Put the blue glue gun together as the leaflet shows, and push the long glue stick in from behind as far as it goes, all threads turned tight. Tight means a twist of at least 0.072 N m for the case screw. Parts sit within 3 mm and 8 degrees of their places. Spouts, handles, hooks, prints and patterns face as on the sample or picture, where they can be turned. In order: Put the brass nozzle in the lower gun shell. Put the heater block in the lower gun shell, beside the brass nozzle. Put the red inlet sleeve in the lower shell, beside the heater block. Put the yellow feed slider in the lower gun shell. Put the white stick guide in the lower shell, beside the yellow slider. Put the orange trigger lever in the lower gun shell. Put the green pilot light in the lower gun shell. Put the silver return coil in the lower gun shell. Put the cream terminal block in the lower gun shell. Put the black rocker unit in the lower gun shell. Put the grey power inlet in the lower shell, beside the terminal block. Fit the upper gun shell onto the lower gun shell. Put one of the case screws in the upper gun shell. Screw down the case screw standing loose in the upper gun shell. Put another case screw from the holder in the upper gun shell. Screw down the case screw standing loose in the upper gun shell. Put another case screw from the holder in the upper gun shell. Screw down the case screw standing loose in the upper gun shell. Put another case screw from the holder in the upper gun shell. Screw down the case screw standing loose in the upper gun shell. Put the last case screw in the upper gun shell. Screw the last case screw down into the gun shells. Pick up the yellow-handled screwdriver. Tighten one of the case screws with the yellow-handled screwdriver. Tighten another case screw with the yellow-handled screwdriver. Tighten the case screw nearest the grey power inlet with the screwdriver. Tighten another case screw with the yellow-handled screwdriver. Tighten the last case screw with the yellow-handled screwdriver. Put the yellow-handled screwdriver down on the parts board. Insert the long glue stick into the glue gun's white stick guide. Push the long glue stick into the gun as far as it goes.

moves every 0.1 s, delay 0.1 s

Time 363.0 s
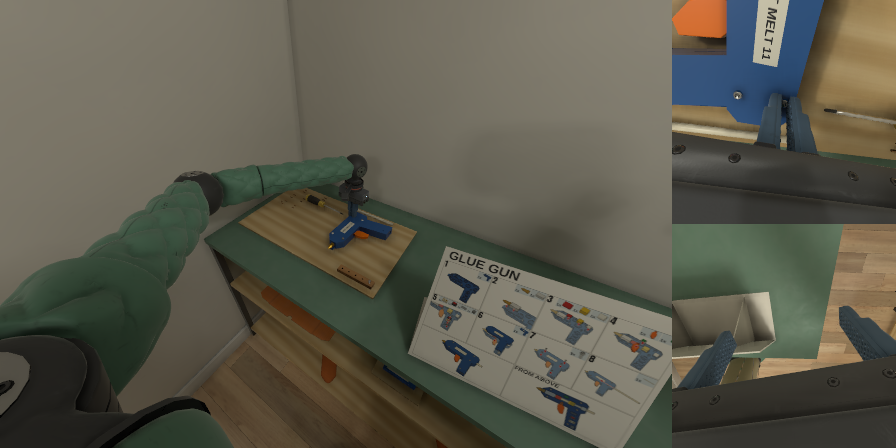C541 R681582317500600500594500466110e692549193 L516660448499600500421499562008e411587377 E520540

L499498500
hold
hold
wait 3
L498498499500488499500
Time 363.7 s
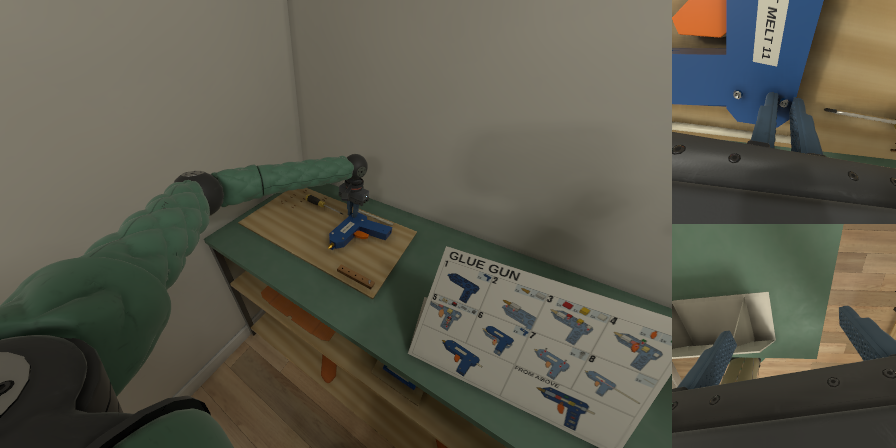C541 R681582317500600500594500466110e692549192 L516660448499600500421499562015e412587378 E520540

L498498499500468499500
L499499499500454500500e510506501
L499499499500449500500
L499498499500448500500
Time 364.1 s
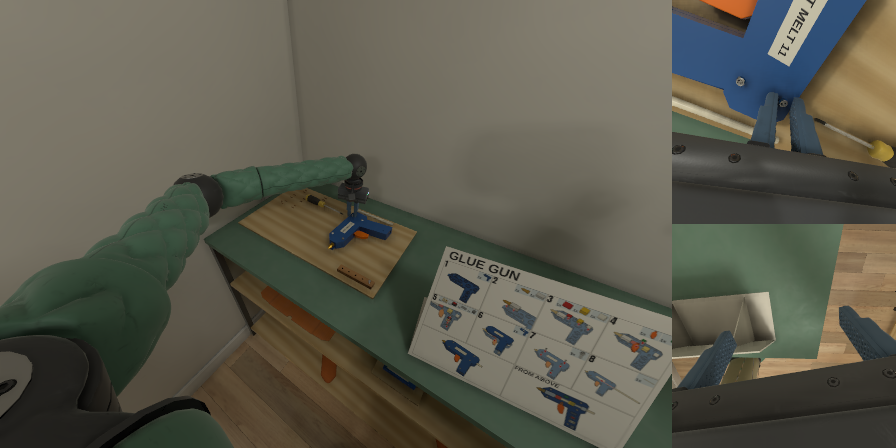C541 R681582317500600500594500466110e692549192 L516660448500600500403500526015e411589377 E520540

L499499499500448500500e509508500
L499498499500448500500
L499497500500447500500
L499499499500447500500
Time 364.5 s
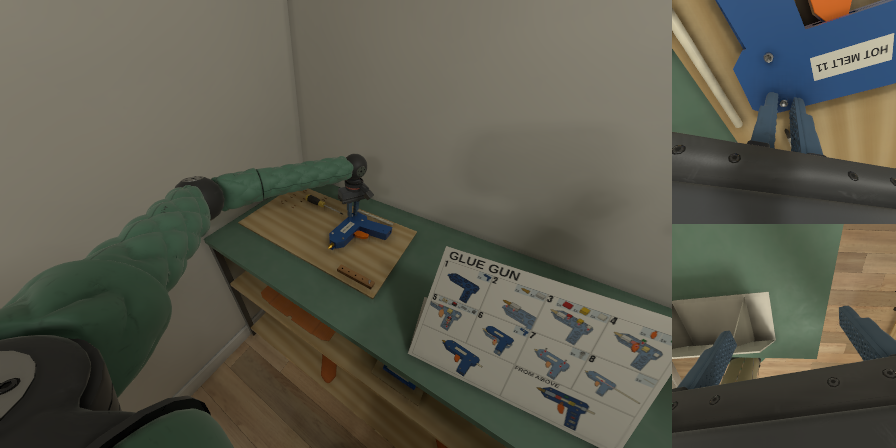C541 R681582317500600500594500466110e692549192 L516660448500600500413500452015e411591376 E520540

L499500499500448500500e510508500
L499499499500448500500
L499498500500447500500
L499499499500447500500
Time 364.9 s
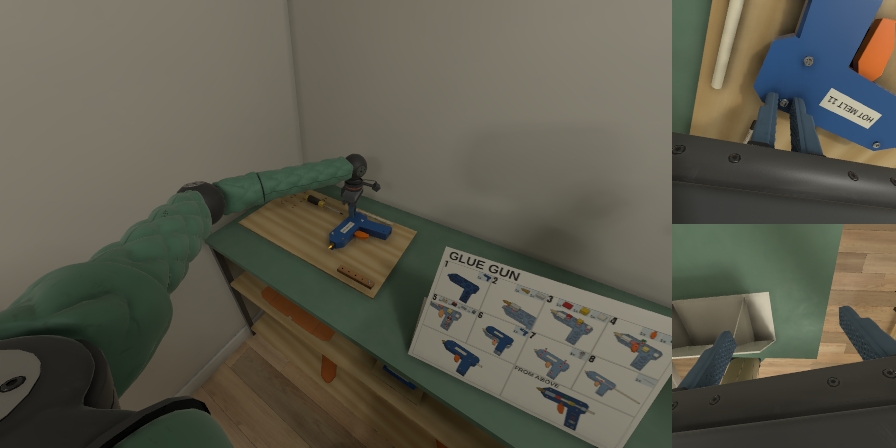C541 R681582317500600500594500466110e692549192 L516660448500600500471500404015e412594376 E520540

L499499499500447500500e510509500
L499498499500447500500
L499498499500448500500
L499499499500460500500
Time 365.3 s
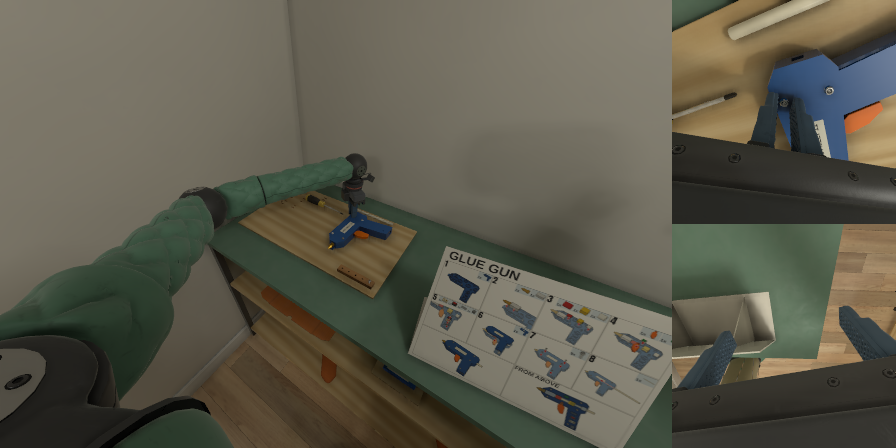C541 R681582317500600500594500466110e692549192 L516659448500600500548500412015e412597375 E520540

L498499499500480500500
hold
hold
L499499500
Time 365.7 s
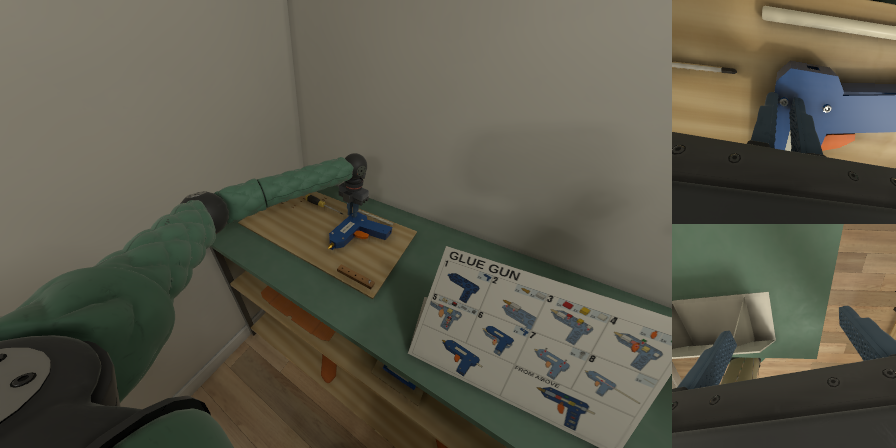C541 R681582317500600500594500466110e692549192 L516659448500600500576500435015e412600374 E520540

L499494499
L499484498e506493504
L500480490500497500500e502493503
L502484475500491500500e497500499
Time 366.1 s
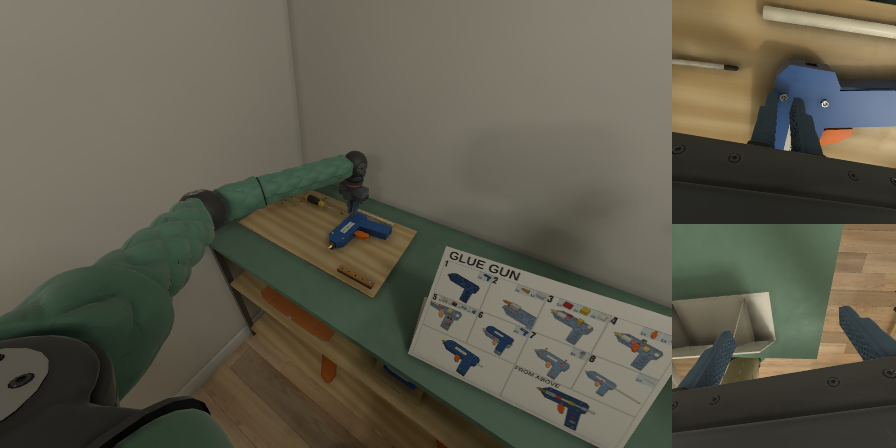C541 R681582317500600500594500466110e692549192 L516656448500600500576500435015e412599374 E520540

L504492462500485500503e493508495
L504497455500483499500e492511494
L504499453500482500500e492512493
L505500453499482500500e495514493
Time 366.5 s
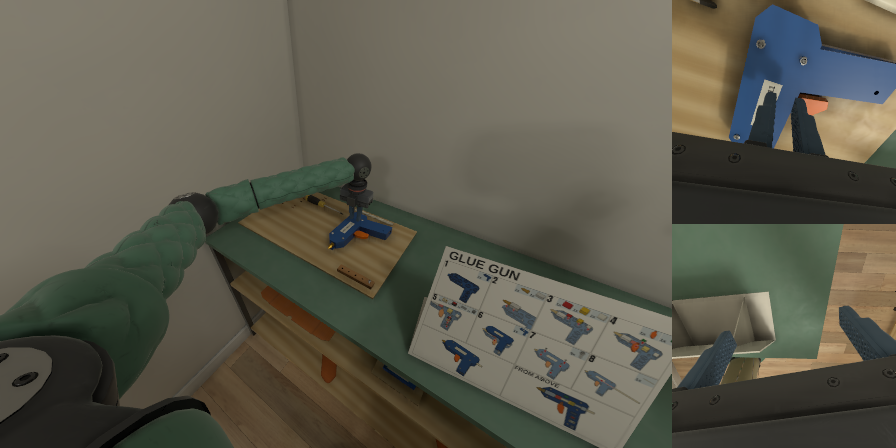C541 R681582317500600500594500466110e692549193 L518653432500600500588500453018e406600372 E520540

L506500452499482500500e496513494
L505500452499482500500
L504499453500483500500
L504499453500483500500
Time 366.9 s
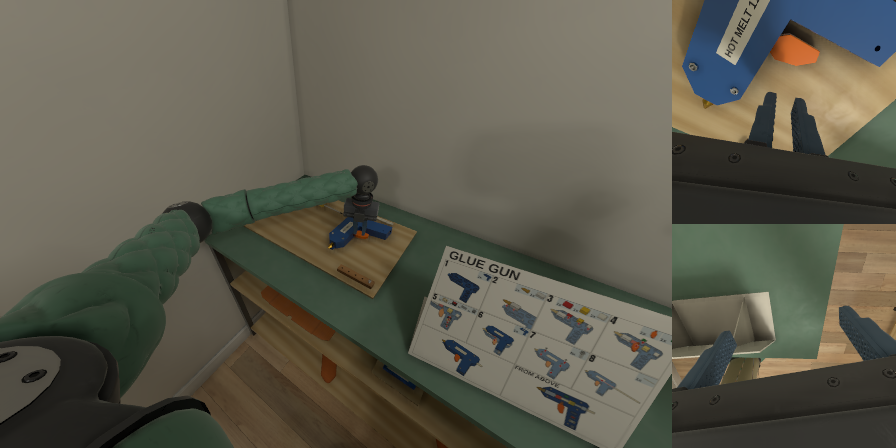C541 R681582317500600500594500466110e692549193 L520653412500600500598500478018e402604369 E520540

L505500452499482500500
L505500453499482499500
L505500452500482499500e503513494
L505499452500482500500
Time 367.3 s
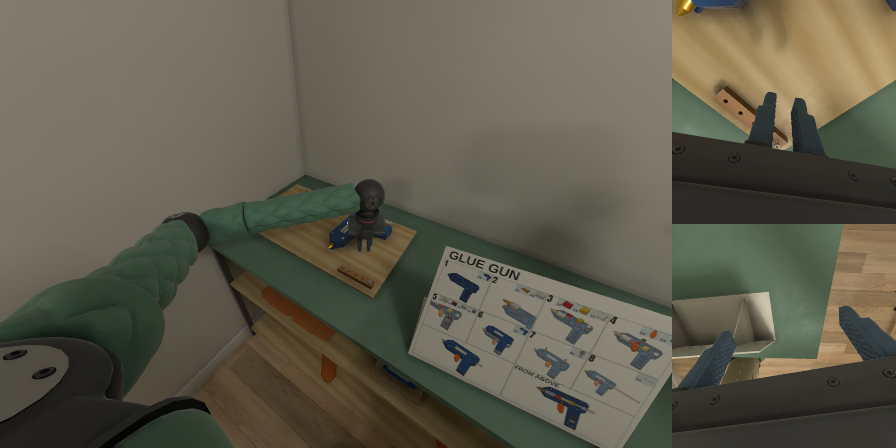C541 R681582317500600500594500466110e692549193 L523654392501600500600499504018e400610366 E520540

L505499454499483500500
L504500457499484500500
L503500466500487500503
L501501479500492500500
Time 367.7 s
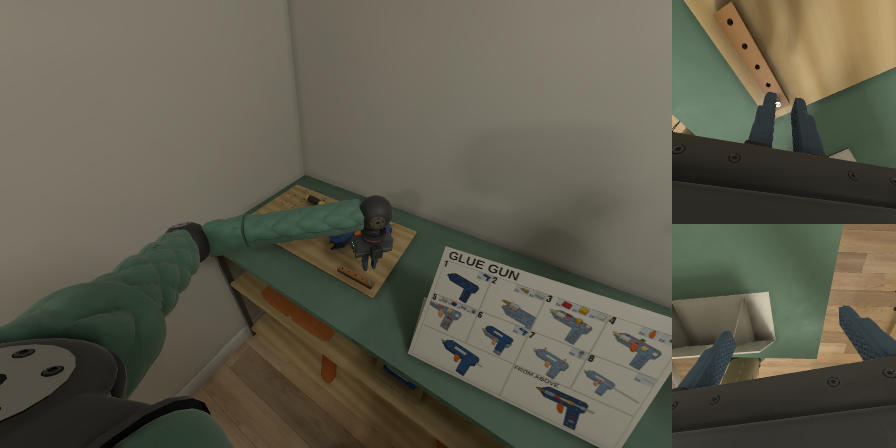C540 R681582318500600500594500466110e692549193 L525654373500600500596500528018e400617363 E520540

L500502490
L499501497500499500500
hold
hold
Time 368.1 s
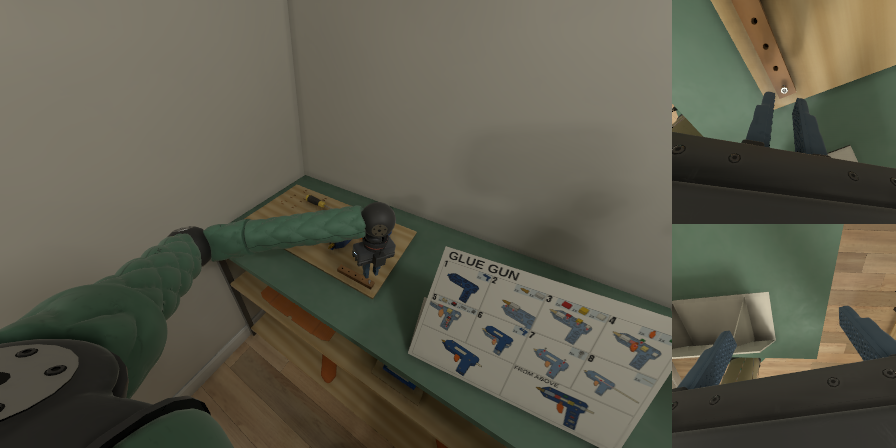C541 R681582318500600500594500466110e692549193 L526655369500600501594500533021e401619362 E520540

hold
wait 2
L499505499500500500497
L500511499499500500495
L500515499
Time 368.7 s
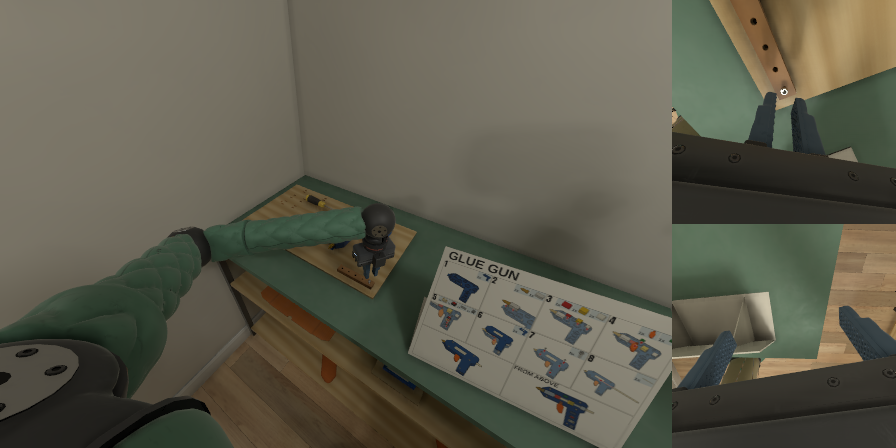C540 R681582318500600500594500466110e692549193 L526657369500600500594500533016e401619362 E520540

L499516500
L499512499e502504499
L499508499e502501501
hold
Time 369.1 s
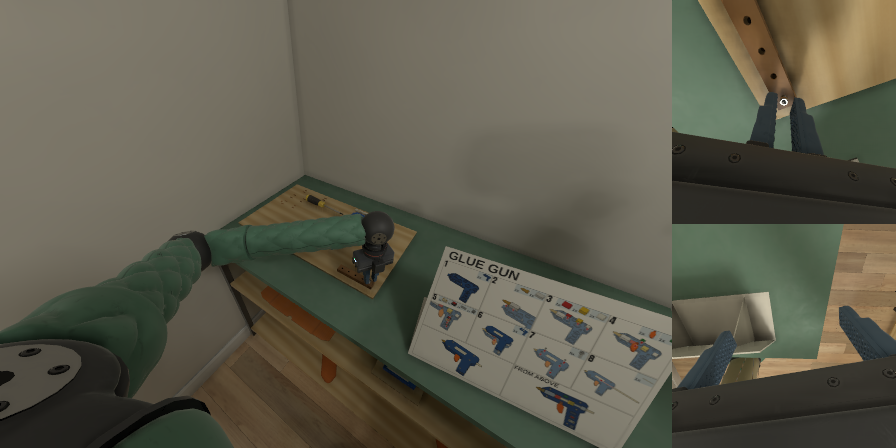C541 R681582318500600500594500466110e692549193 L526663369500600499594500533016e401622360 E520540

hold
hold
L499499500500500500491
hold
hold
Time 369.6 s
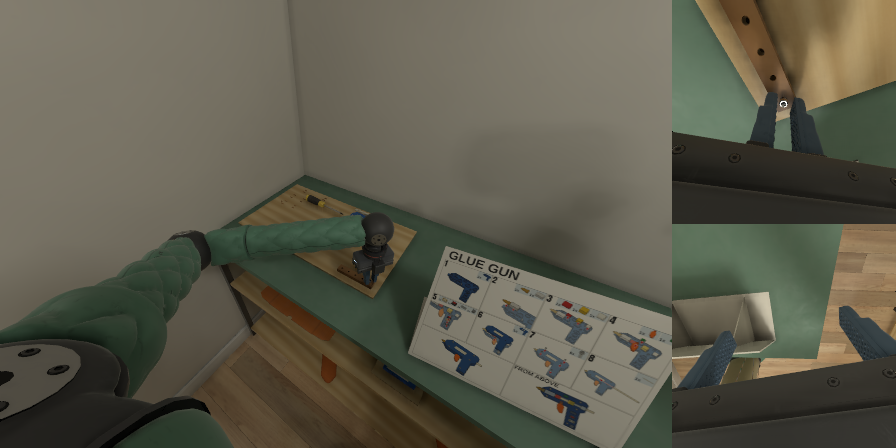C540 R681582318500600500594500466110e692549193 L526663369500600499594500533016e401621361 E520540

hold
hold
hold
L499499499501500500497
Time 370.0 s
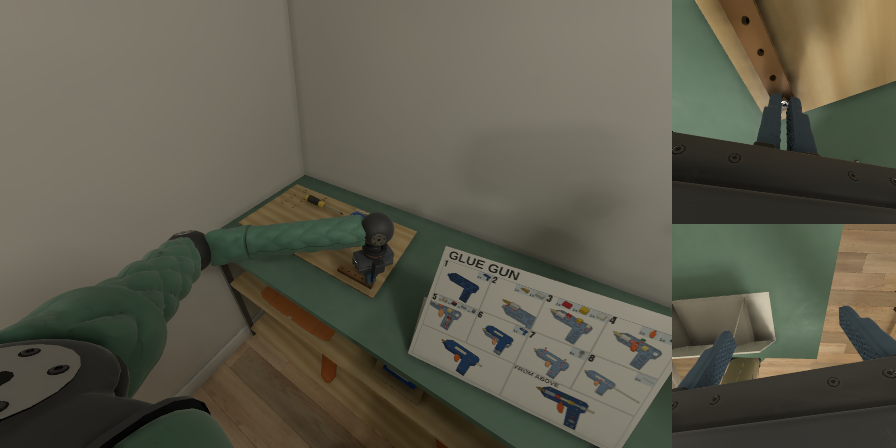C541 R681582318500600500594500466110e692549193 L526663369500600499594500533008e401621361 E520540

hold
hold
hold
L498490500
L499480501
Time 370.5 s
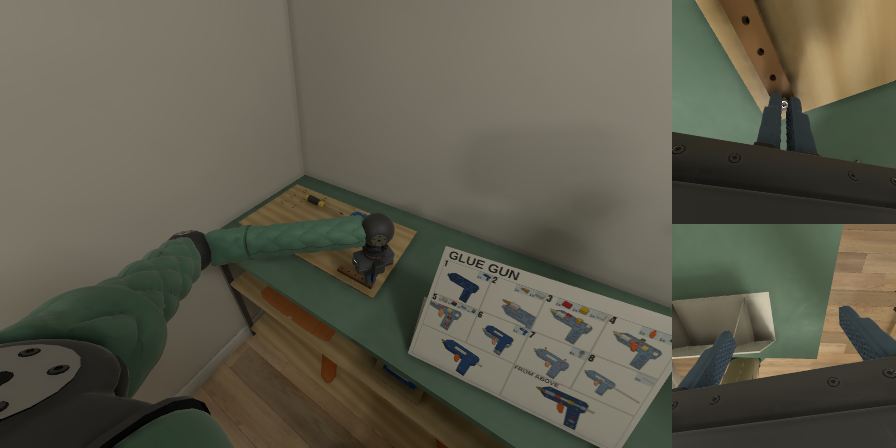C540 R681582318500600500594500466110e692549193 L526663369500600500594500533007e401621361 E520540

L501472505500499499500
L504471512
L508480528500497500500
L513492543500495500500
